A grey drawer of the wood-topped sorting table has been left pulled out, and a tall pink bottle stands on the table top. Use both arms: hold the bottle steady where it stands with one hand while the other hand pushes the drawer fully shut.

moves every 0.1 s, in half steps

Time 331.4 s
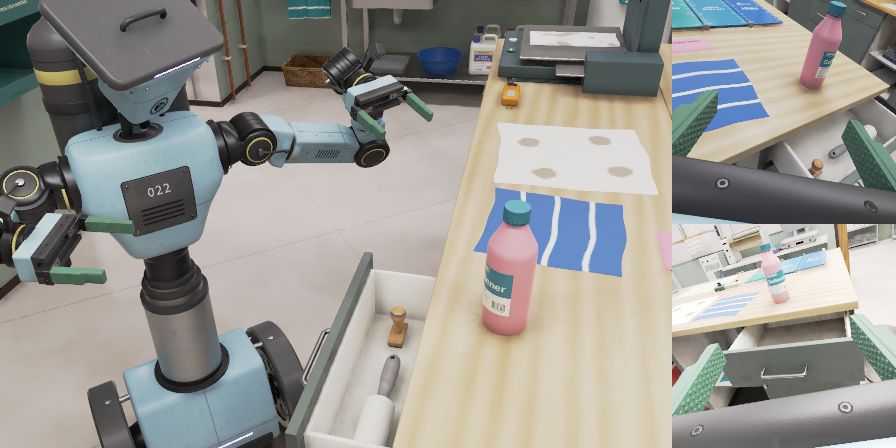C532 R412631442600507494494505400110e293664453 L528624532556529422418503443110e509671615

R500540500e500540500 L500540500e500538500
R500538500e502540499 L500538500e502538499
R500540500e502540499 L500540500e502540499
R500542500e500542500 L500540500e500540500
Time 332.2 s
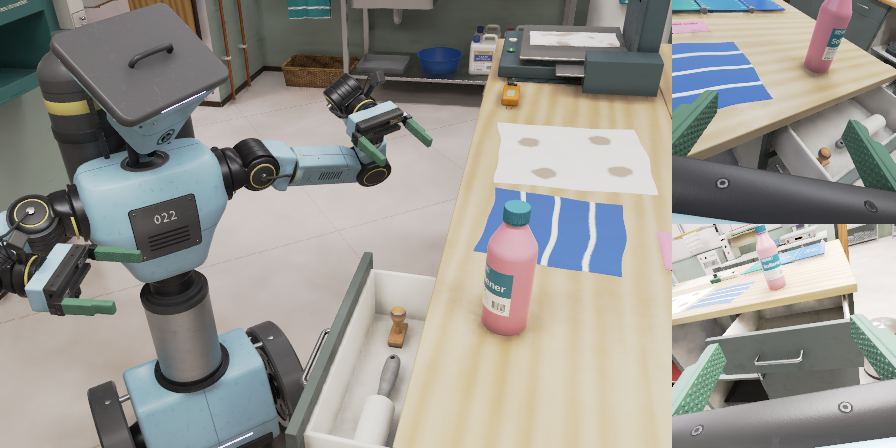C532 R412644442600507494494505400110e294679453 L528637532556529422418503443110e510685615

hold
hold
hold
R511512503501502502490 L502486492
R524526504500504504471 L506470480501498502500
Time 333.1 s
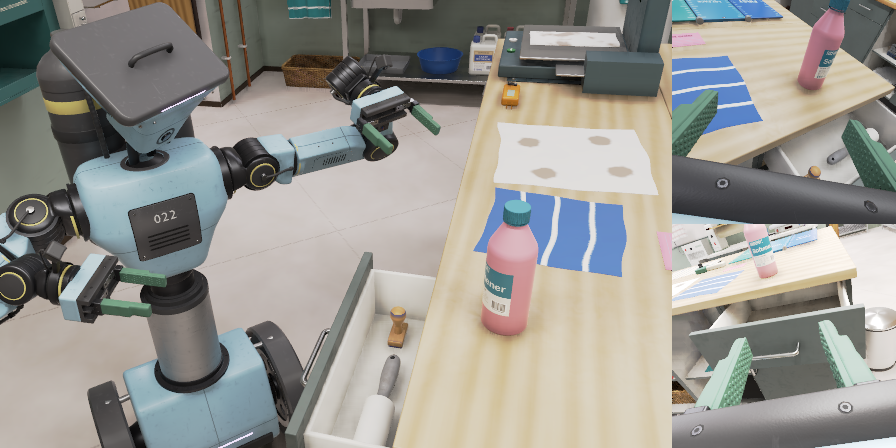C532 R423655444599513489488505401058e304685448 L531625521556532424419502441110e515662612

R567566513501510509500 L522456406505496504500
R567566513501508509466 L523464404504496502500
R568566515499508510500 L525472403502496503500e496404444
R567566513499510510480 L525478400502496503500e494414433
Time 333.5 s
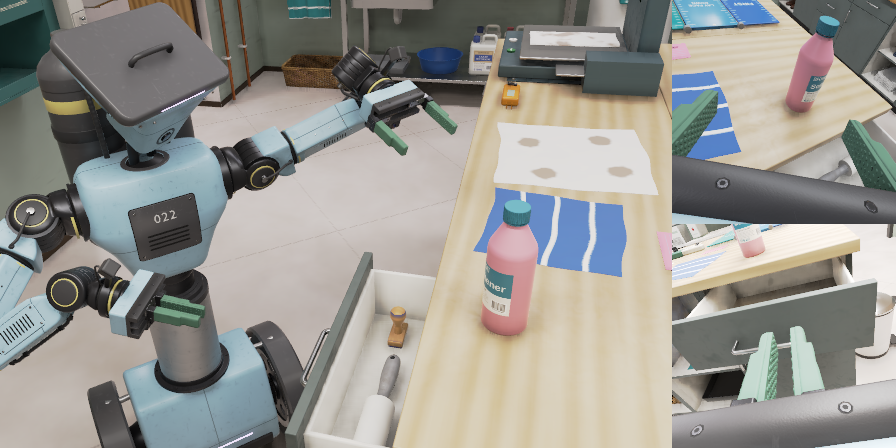C532 R438669447596520483482504402010e321696447 L536617500558537427422502438110e514637603

R567566513499510510500 L528484396503498505500e492424425
R566566511501510509500 L528488396503498505500e490434419
R566568511502510511500 L530496397502496503500
R563570511502510511500 L530500400502496503500
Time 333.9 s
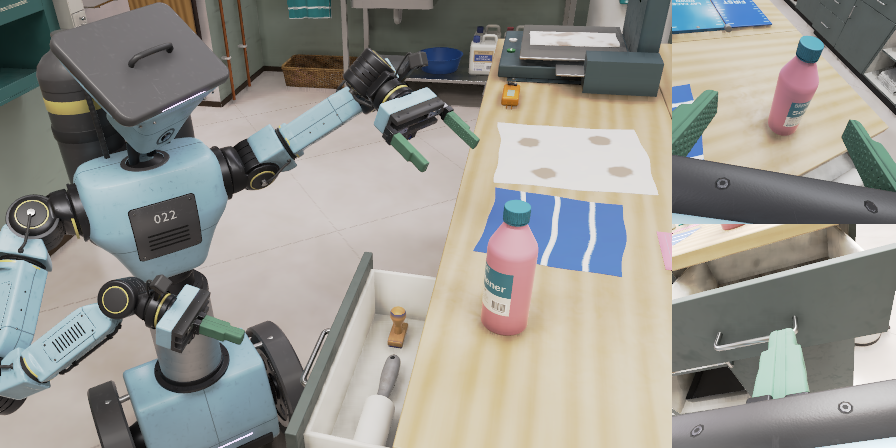C532 R452684450593527476474502403000e337705449 L542614478559540430423501436110e512622586

R555564509501508509500 L529504409502496503500
R545558505500506507500 L529508421502496503500
R535550504499506506500 L527510437
R527542502499506506500e522512512 L523512450501498502500e495502447
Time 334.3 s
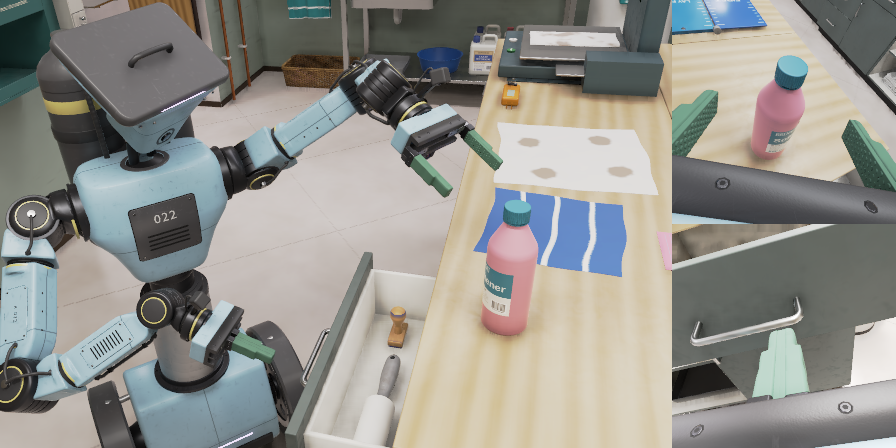C532 R462697451590532471469501405000e347711454 L547615461560543432425500434110e508616569

R519532500500504504500 L520512464
R512522497 L516510476501500502500
R504514500501500502500 L510506489
L502500496
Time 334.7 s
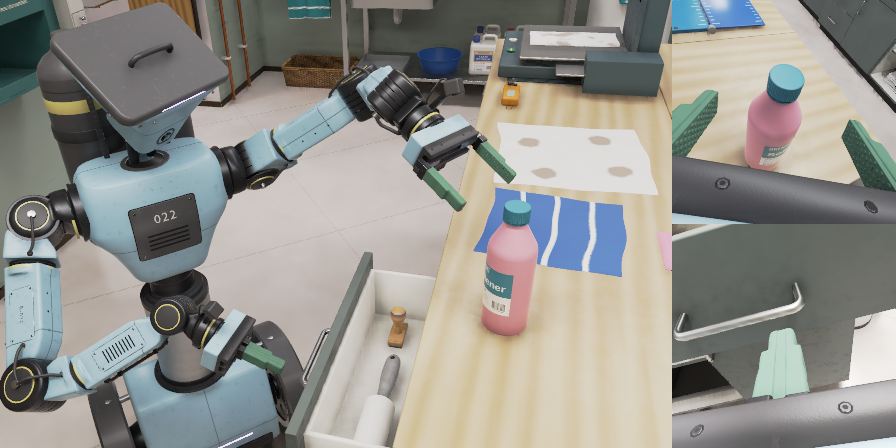C532 R465702451589534469467500405000e349712456 L551617455559544433425500434110e508617562

hold
hold
L517510482
L536520464500498500481
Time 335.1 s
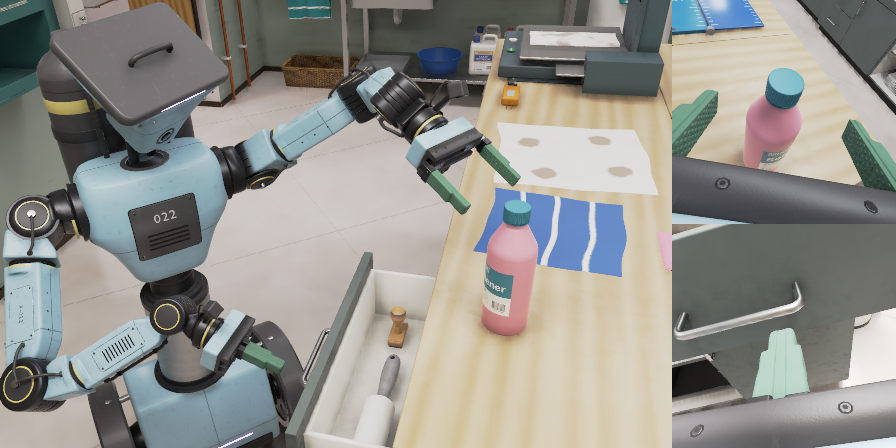C532 R465702451589534469467500405000e349712456 L552617454559544433425500434110e508617561

L545528451
L544526454500500500481
L536522464
L527518472
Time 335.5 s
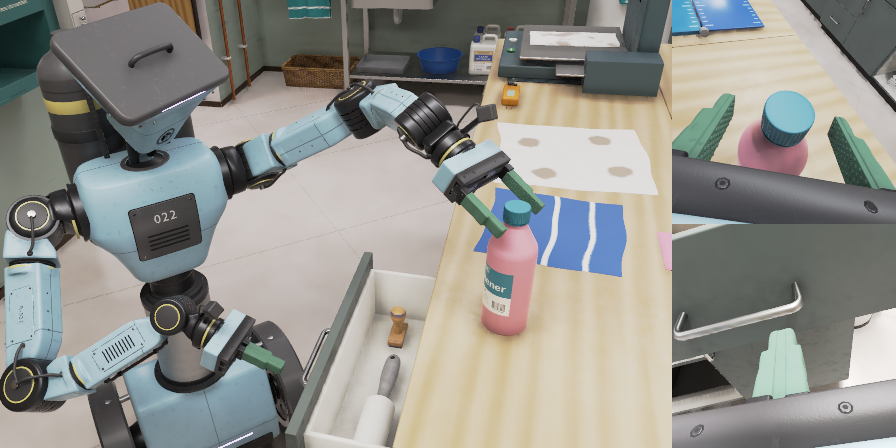C532 R465702451589535469467500405000e349712456 L562623443560544433425500433083e506621549

L514508484
hold
hold
L498500501500500500460
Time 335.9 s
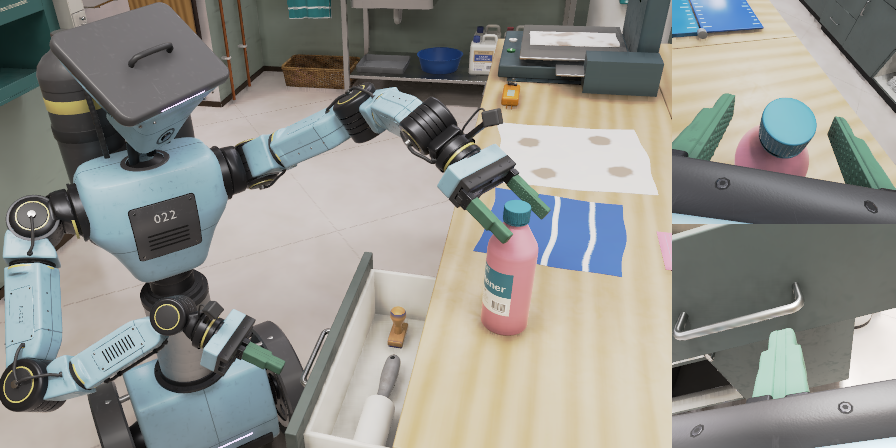C532 R465702451589534470467500405000e349712456 L563624442560544433425500433083e506622547

L500500500500500500460
L500500500500500500460
L500500500500500500460
L500502500500500500460
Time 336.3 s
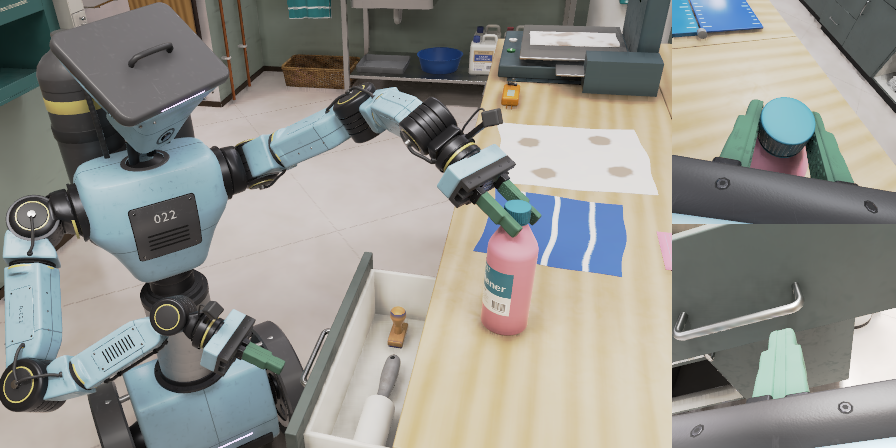C532 R465702451589534470467500405000e349712456 L562624442560544433425500434037e506622547

L500500500500500500463
hold
hold
R513502494
R525502491
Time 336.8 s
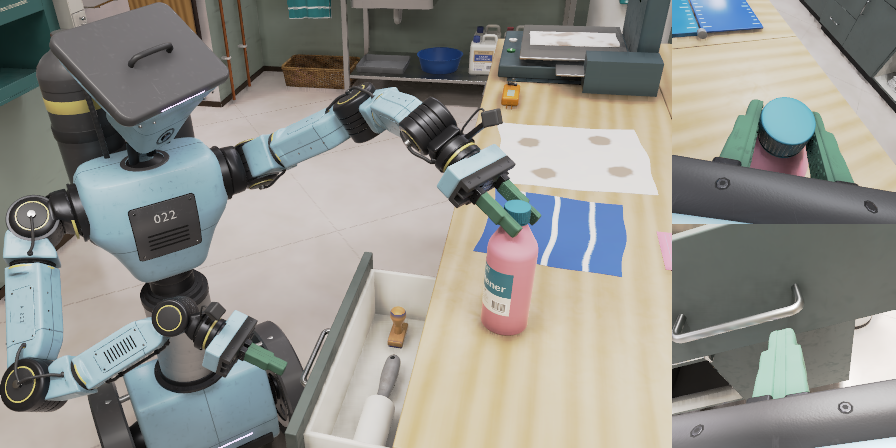C532 R467702450589535469467500405000e349712456 L562624442560544433425500434037e506622547

R528502492
R526502493
R527502490
R528502492
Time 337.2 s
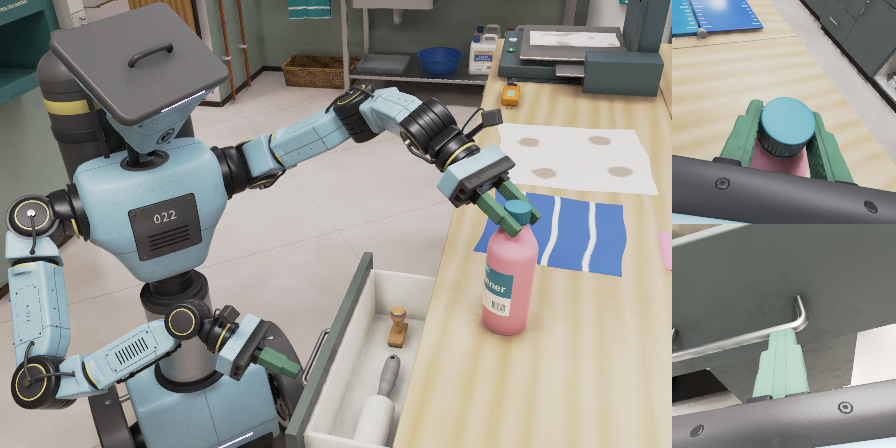C532 R473703448589535469467500405000e355711456 L562624442560544433425500434037e506622547

R528500492
R530500491
R544500487
R556500484
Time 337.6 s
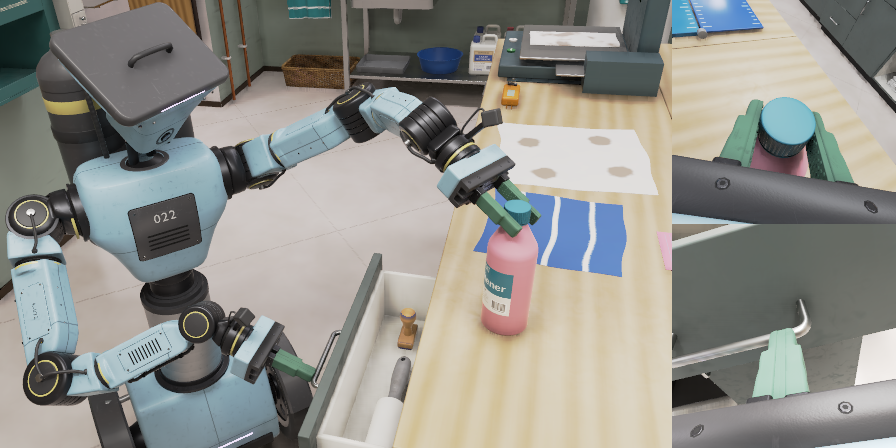C532 R480703446589535470468500405000e360709457 L562624442560544433425500434037e506622547

R568500481
R576500479
R580500477
R580500477
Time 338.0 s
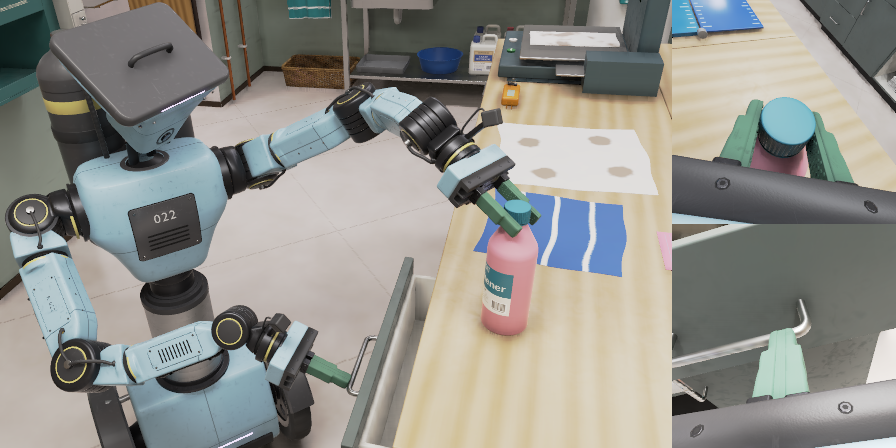C532 R496703442589535470468500405000e374704459 L562624442560544433425500433037e506622547

R580500477
R578500478
R568500481
R558500483
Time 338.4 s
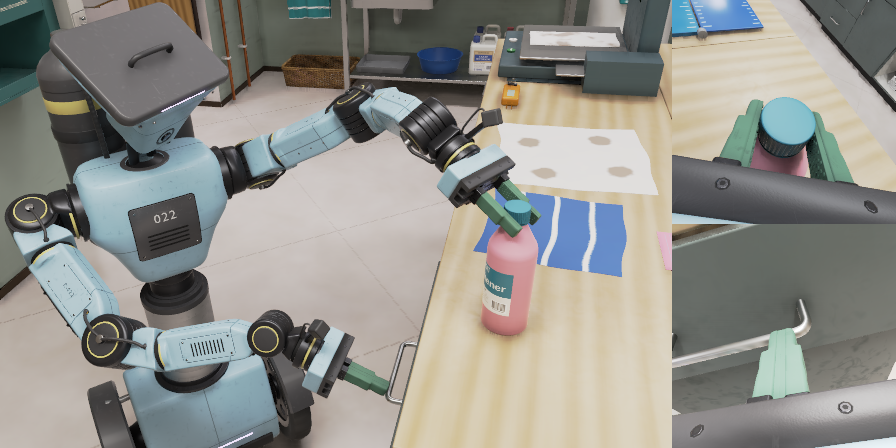C532 R512703437589535470468500405000e388695464 L562624442560544433425500433037e506622547

R545500486
R534500491
R526500493
R520502495
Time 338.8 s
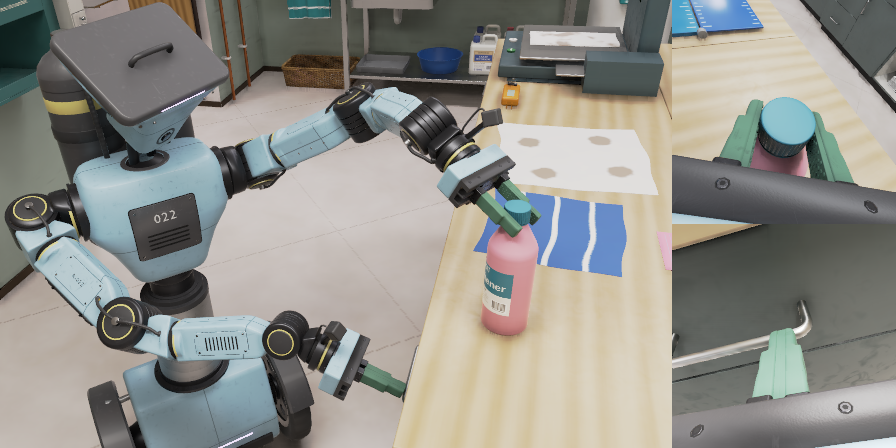C532 R517703435589534470468500405000e395689468 L562624442560544433425500434037e506622547

R501504497500500500510
R500500500500500500505
hold
hold
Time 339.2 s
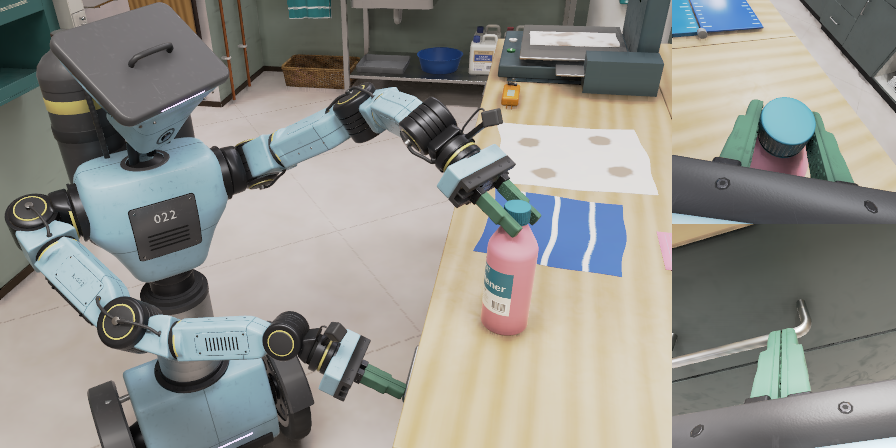C532 R517703435589535470468500405000e396689468 L562624442560544433425500434037e506622547

hold
R492500502 L500500500500500500540
R482500504500500500509 L500500500500500500540
R469500507 L500500500500500500540
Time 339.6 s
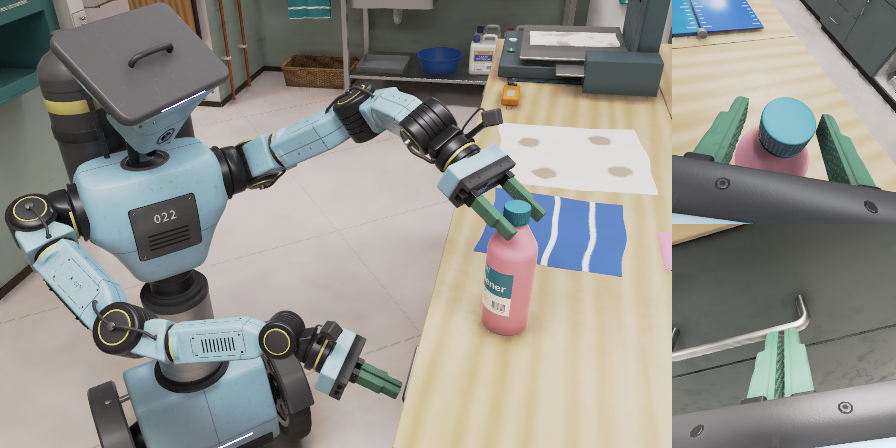C532 R515703436589535470468500405008e394690467 L562624442560544433425500434068e506622547

R460496511500500500531 L498500501500500500540
R453492512 L490494511500500500535
R449490513500500500539 L479486523
R447486514 L466478540
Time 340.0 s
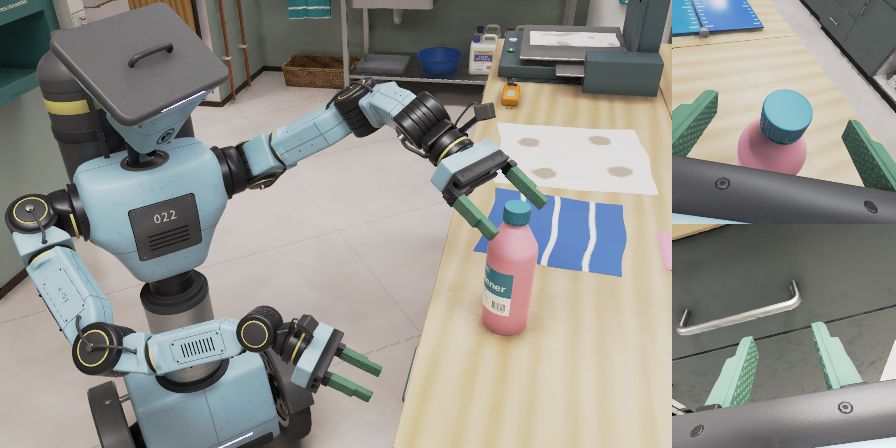C532 R504701439589534470468500405056e384697462 L559622445560544433425500433110e506620550

R448484515500500500540 L455474549
R450480514 L447472559
R452480513500500500535 L441474564e506486574
R453476512 L437476569500500500500e507492573
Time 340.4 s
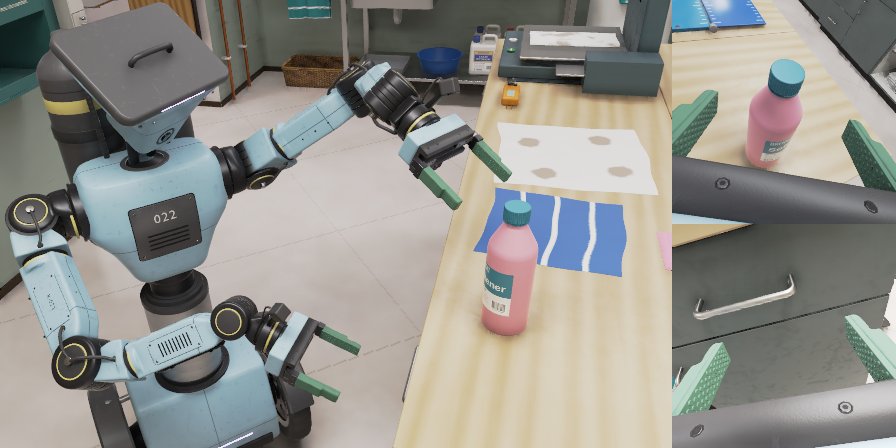C532 R495697442589534469467500405102e375702458 L549617457560544433425500433110e508616565

R455474514 L439478568e504496568
R460476511 L445484560
R468480508 L454490552
R476482507 L465494538
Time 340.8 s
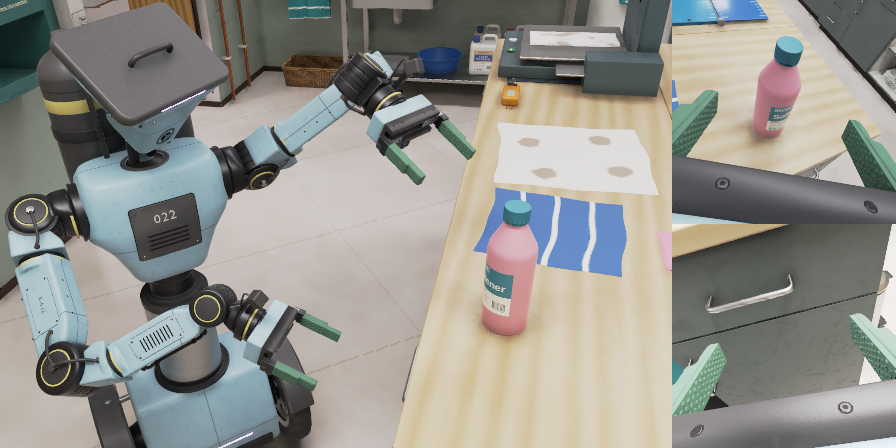C532 R485691445589534469467500405110e369703456 L537613471560544433426500433110e508615578

R484488505 L475494527
R492494502 L487498513
L496500505
hold
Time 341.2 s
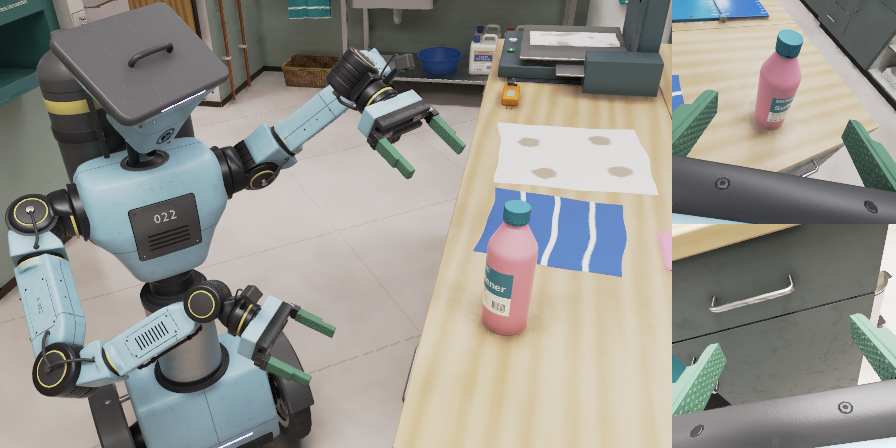C532 R484690445589534469467500405110e368703455 L534613474560544433425500433110e508615581

hold
hold
hold
hold
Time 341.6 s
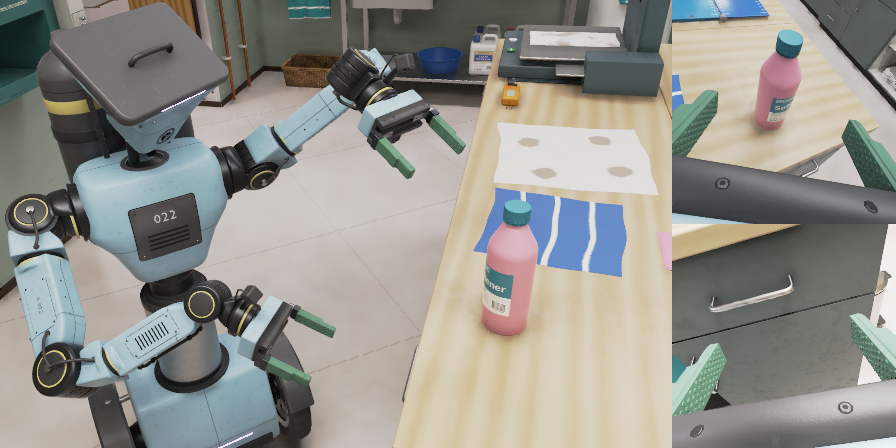C532 R484690445589534469467500405110e368703455 L534613474560544433425500433110e508615581

hold
hold
hold
hold
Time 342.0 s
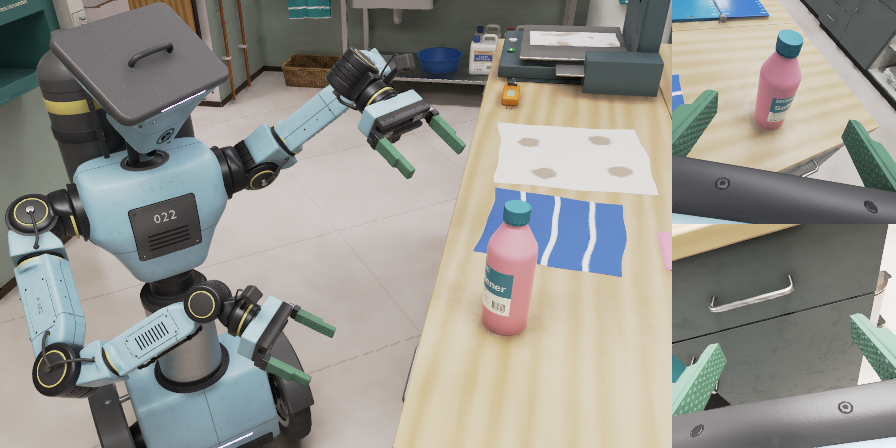C532 R484690445589534469467500405110e368703455 L534613474560544433425500433110e508615581

done
